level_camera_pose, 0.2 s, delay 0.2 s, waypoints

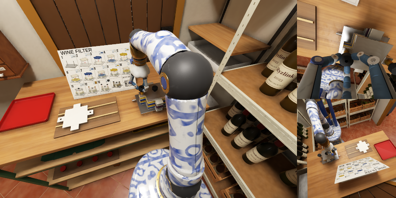R -38 444 488, 1 100 -1, 100 -1 3, 27, tips 0 -21 145, 19 11 146, -18 13 146. Base. Camera 593, 0 74 67, 100 0 0
R491611372501600499600499503027t500500500i500500500m500500500 B500500500

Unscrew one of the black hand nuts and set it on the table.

R490610372501600500554500584013t500525485i467481476m533478475
